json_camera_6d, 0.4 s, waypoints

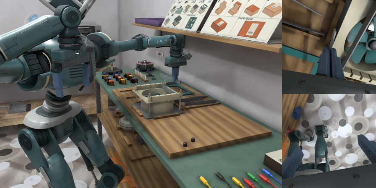R -207 -20 770, -1 95 33, -45 29 -84, 110. L 183 -82 1350, 0 95 32, -88 16 -45, 2. Base. Camera 1333, 1 -95 -33
{"right": {"position": [-0.207, -0.020, 0.770], "rotation": [0.892, 0.152, -0.425, -0.452, 0.289, -0.844], "gripper": 0.110}, "left": {"position": [0.183, -0.082, 1.350], "rotation": [0.475, 0.283, -0.833, -0.880, 0.155, -0.449], "gripper": 0.002}, "base": [0.000, 0.000, 0.000]}

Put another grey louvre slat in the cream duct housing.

{"right": {"position": [-0.207, -0.020, 0.770], "rotation": [0.892, 0.152, -0.425, -0.451, 0.290, -0.844], "gripper": 0.110}, "left": {"position": [0.150, -0.066, 1.273], "rotation": [0.400, 0.300, -0.866, -0.916, 0.124, -0.381], "gripper": 0.000}, "base": [0.000, 0.000, 0.000]}
